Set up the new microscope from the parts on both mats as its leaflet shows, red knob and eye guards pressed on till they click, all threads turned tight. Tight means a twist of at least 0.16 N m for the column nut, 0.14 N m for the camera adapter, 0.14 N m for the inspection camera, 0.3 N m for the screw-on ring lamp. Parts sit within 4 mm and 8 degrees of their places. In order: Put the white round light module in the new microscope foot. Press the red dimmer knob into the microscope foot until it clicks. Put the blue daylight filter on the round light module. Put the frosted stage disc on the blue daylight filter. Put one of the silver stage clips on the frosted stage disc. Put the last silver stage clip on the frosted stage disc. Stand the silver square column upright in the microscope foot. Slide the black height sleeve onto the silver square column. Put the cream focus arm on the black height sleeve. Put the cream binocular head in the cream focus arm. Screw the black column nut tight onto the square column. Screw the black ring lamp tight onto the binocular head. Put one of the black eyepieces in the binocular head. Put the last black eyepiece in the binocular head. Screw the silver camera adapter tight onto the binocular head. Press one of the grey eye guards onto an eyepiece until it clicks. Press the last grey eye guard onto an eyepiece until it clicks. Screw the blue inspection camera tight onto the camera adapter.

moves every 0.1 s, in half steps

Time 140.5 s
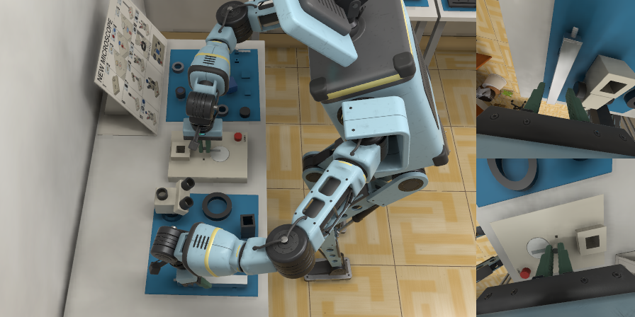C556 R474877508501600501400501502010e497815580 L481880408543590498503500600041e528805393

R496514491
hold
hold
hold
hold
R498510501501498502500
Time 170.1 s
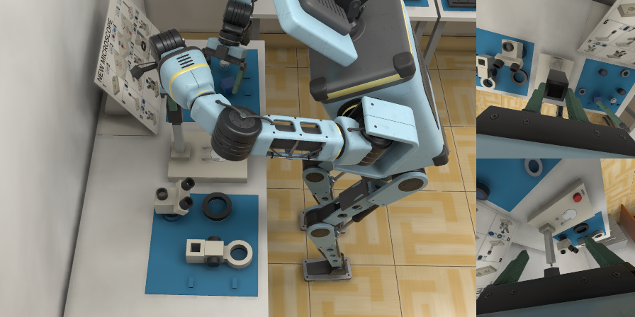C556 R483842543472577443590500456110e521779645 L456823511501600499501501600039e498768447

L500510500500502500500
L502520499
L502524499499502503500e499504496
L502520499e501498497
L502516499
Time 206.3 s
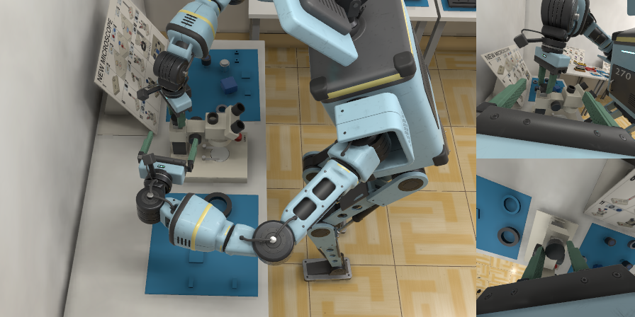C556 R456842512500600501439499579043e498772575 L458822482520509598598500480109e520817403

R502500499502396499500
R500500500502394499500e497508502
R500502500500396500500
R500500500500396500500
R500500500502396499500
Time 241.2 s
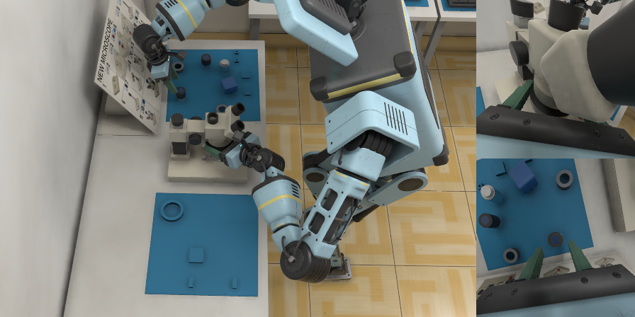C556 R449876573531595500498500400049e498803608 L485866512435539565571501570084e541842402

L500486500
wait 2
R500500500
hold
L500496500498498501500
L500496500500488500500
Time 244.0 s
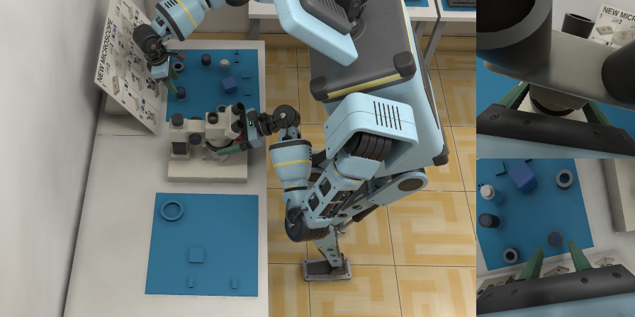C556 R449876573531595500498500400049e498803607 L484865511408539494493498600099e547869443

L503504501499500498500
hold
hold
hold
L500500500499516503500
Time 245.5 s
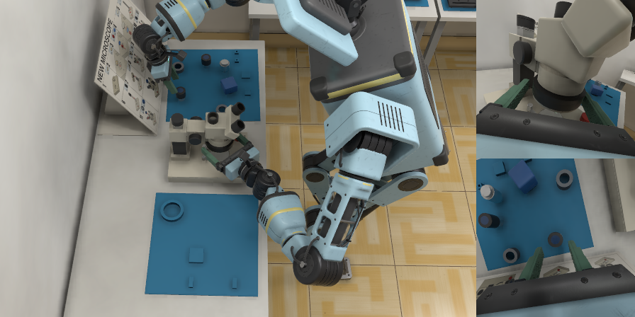C556 R449876573531595500498500400049e498803607 L485867512437506577577502563099e549846402

L498498501500520500500
L501498502501520502500e505498497
L501502502500520500500
L501500502500520500500
L501500502500520500500e446450488
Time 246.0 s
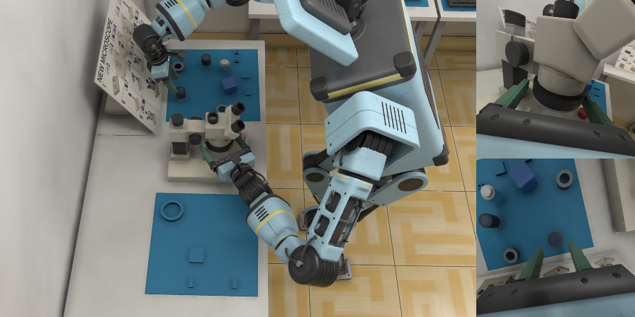C556 R449876573531595500498500400049e498803607 L485868512452506588588503548099e546842400

L501498502500522500500
L503500501500524500500
L503500501498526501500
L503500501497526499500
L501498502499526498500
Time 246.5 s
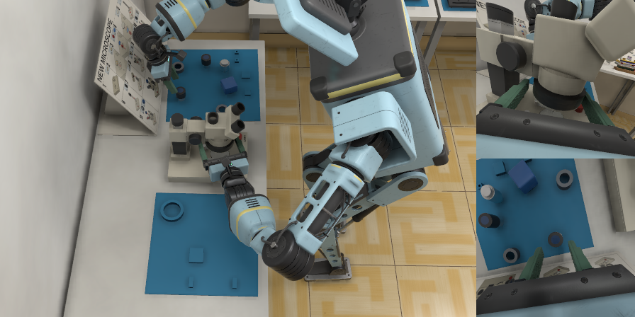C556 R449876573531595500498501400049e498803607 L485868512473507596596503527099e529825400

L502498503500536500500
L504500502498550501500
L503500501496560501500
L504500499496566501500
L504500499496564501500
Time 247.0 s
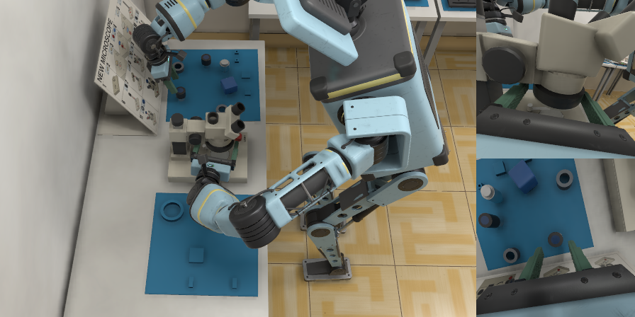C556 R449876573531595500498501400049e498803607 L486868512524509597597504476099e509810414

L504500499497552499500
L504498502499534498500
L502498503500516500500
hold
hold
hold
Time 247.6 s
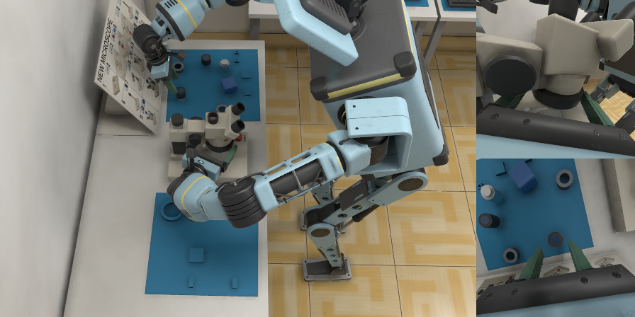C556 R449876573531595500498500400049e498803607 L487868512544510589589503455099e502808425

hold
L500500500500500500496
hold
L500500500500500500496
hold
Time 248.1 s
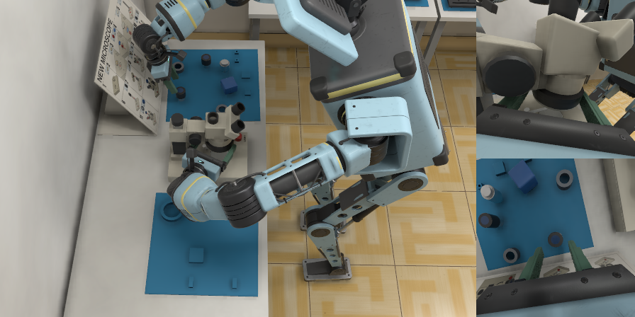C556 R449876573531595500498500400049e498803607 L487868512544510589589503455091e502808425

L500500500500500500496
hold
L500500500500500500496
hold
L497500502500500500496
hold
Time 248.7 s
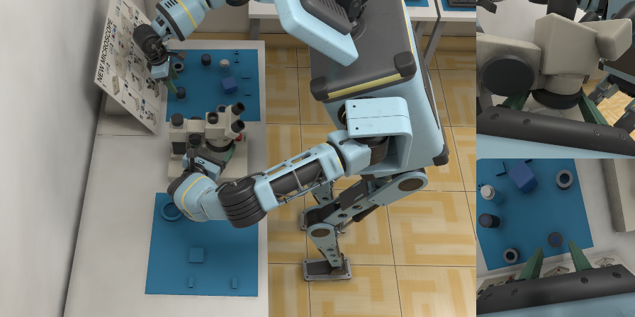C556 R449876573531595500498500400049e498803607 L487868512545510589589503455084e502808425

L497500502500492500500
L496500501502478499500
L494500502503460501500
L493500505503444501500
L492500503504434499500
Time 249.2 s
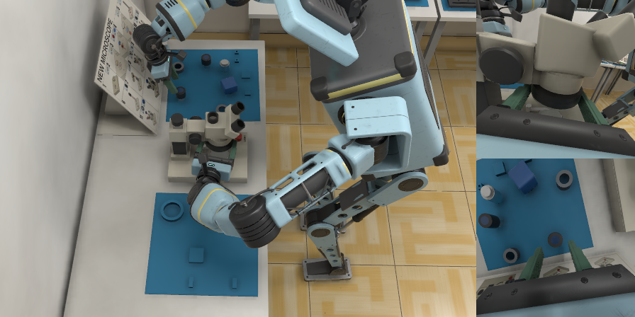C556 R449876573531595500498500400049e498803607 L487867513512508599599503487084e509809414

L492500503504432499500
L491500501502438499500e580560443
L493502500500452500500e564554466
L493502500500464500500
L494502502502466499500e557560488
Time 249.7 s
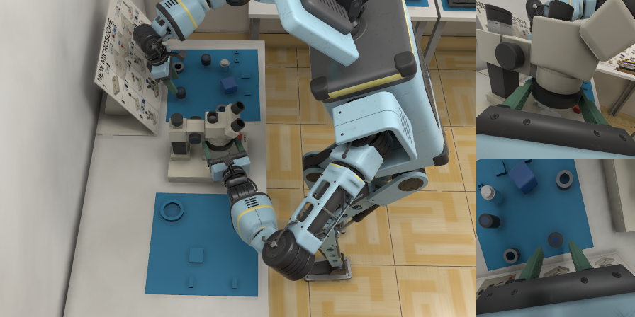C556 R450876573531595500498500400049e498803607 L486867513466507594594503534084e529824399

L493502500502466499500
L493502500502470499500
L493502500502472499500e564568509
L493502500502472499500
L492502498502472499500
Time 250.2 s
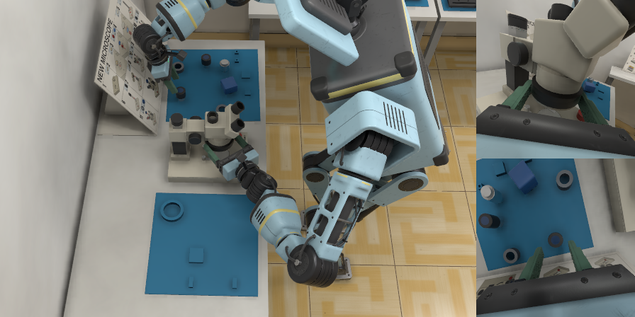C556 R450876573531595500498500400049e498803607 L486867512442506581581502558084e545841400

L492502498502466499500
L491504497502450499500
L491504497502436499500
L489504495503430498500
L489504495503430498500
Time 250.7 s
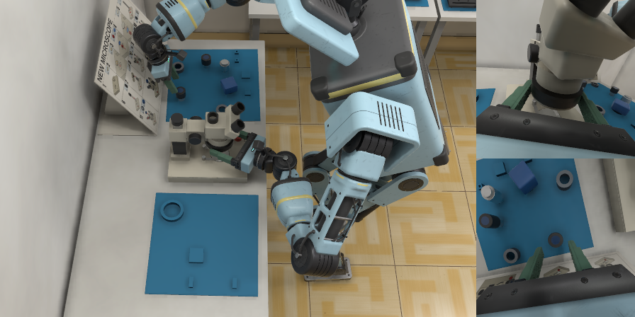C556 R450876573531595500498500400049e498803607 L485867512409505541541501591084e548855411

L489504495503432498500
L489504495503430498500
L491502494503430498500
L493502493503430498500e509540634
L493502493504430499500
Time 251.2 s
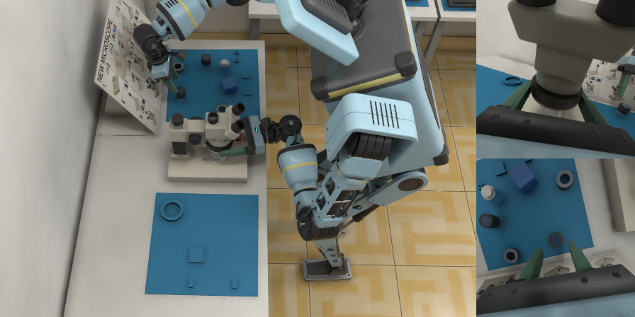C556 R450876573531595500498500400049e498803607 L485867510403505477477499597084e555872445

L494502495504434499500e514516631
L495502496504448499500e524508610
L495502496503466498500e521502577
L495502496503484498500
L495502496503494501500
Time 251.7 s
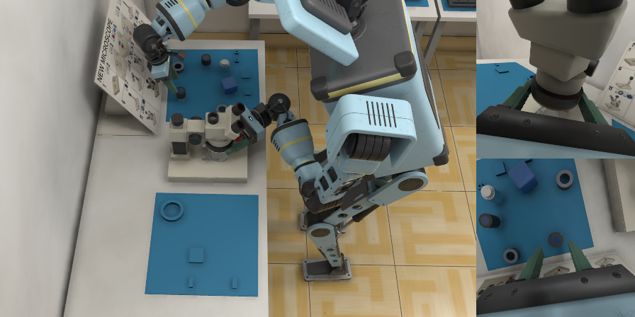C556 R449876573531595500498500400049e498803607 L485867510416507446445498584084e560874470

hold
hold
L495500496500500500514
hold
L496500498
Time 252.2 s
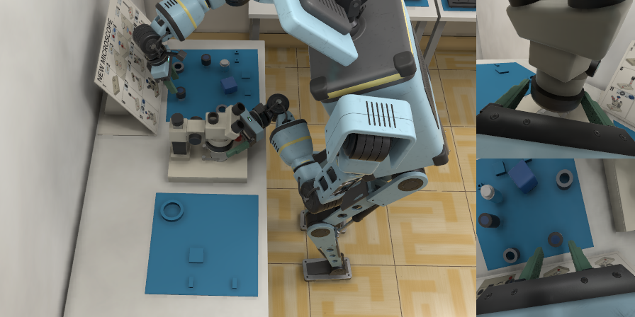C556 R449876573531595500498500400049e498803607 L484868509417507445445499584098e560874470

hold
L501500502501504502500e511502498
L499500503500520500500e530506477
L498500501500540500500
L497500502498562501500
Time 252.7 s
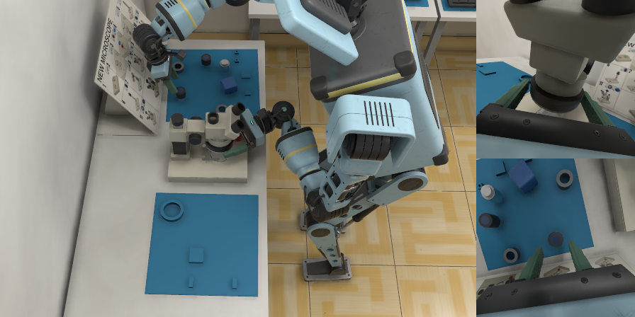C556 R449876573531595500498500400049e498802607 L484867510407506465465498593098e564875463

L498502504497578502500
L499502506496584501500
L500500507497588499500
L500498507498588501500
L502500506498584501500
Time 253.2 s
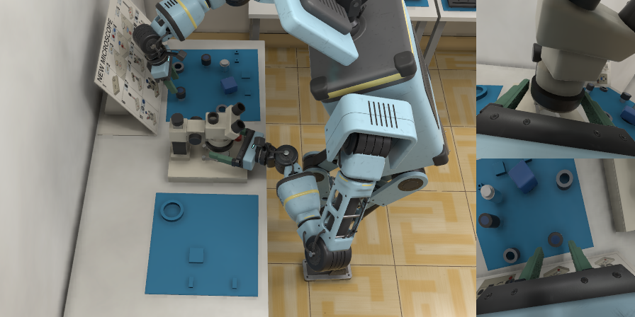C556 R449876573531595500498500400049e498803607 L484867512410505543543501590098e559863419

L503500505497576499500
L502498503497570499500
L501498502498556501500
L501500504498540501500
L501502504499530498500
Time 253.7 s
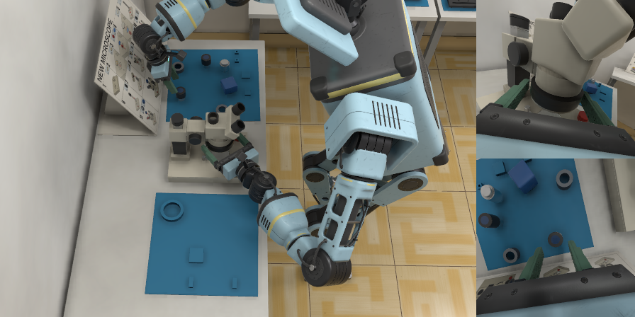C556 R449876573531595500498500400049e498803607 L486867513444506583583502556098e555850403

L501502502499528498500e558552538
L501504497497526499500
L502500499498526501500
L501500502498532501500e477502509
L503500505499552498500e437486504
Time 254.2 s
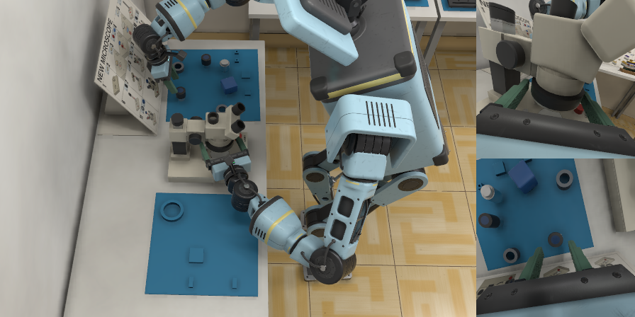C556 R449876573531595500498500400049e498803607 L486868513477508597597502523098e556856409

L505500504499568498500e407480513
L505498504498574501500
L507498503497576499500
L508496502497568499500
L506498501497552499496
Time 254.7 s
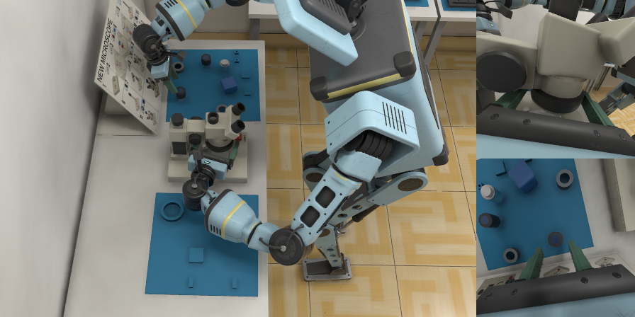C556 R449876573531595500498500400049e498803607 L488867513535508593593502465098e534852419

L504500499498530501500
L502500499498512501496
L501502502498502501496
L501502502500500500496
L500500500500500500496
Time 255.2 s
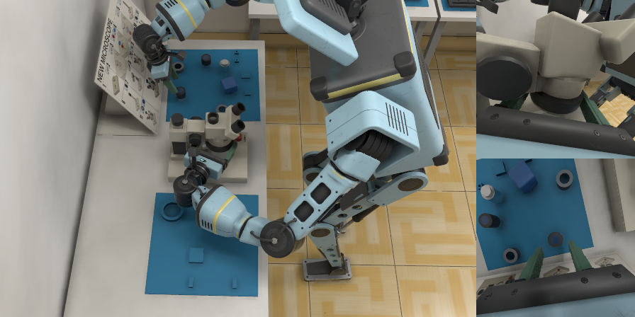C556 R449876573531595500498500400049e498803607 L488867513544509590590502456086e528851424

L500500500500500500496
L500500500500500500496
L499500498500500500496
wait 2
L497500499500488500500
L496502501500474500500
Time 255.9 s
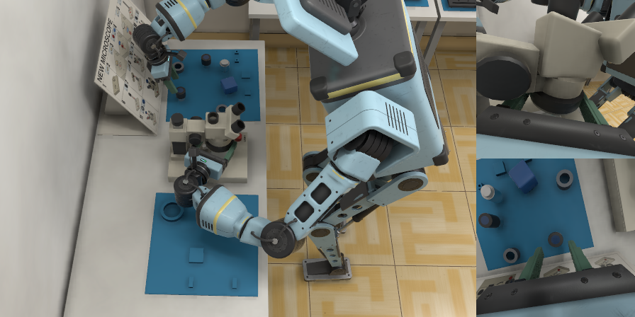C556 R449876573531595500498500400049e498803607 L488867513541509591591502459084e530851423

L496502501500456500500
L493502497502440499500
L493502497502434499500
L492504496502434499500
L494504495502434499500
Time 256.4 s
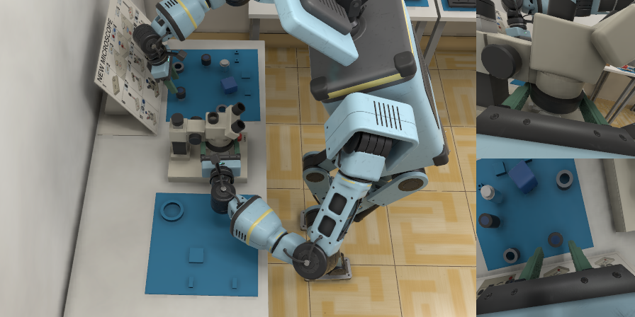C556 R449876573531595500498500400049e498803607 L487867514488508599599503512084e551855410

L493506493502432499500
L495504493502440499500
L495502493502452499500
L498504494502458499500e471470479
L497504492502454499500
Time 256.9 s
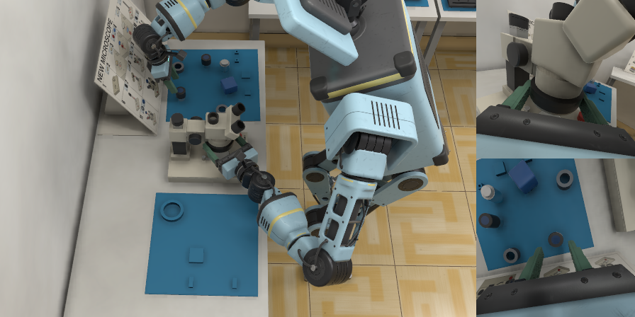C556 R449876573531595500498500400049e498803607 L485867513439506579580502561084e555850403

L497506492500444500500
L497506492502436499500
L500506493502432499500
L500506493502432499500
L503506493502432499500
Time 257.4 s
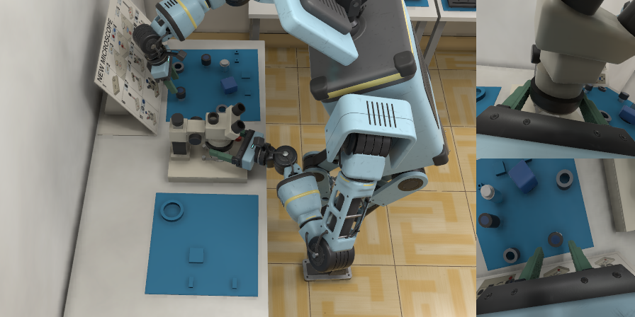C556 R449876573531595500498500400049e498803607 L484867511405505532532500595084e562866422

L503506493503432498500
L503506493503432498500
L504506495503432498500
L505506497503432498500
L506504498505440497500e493500621
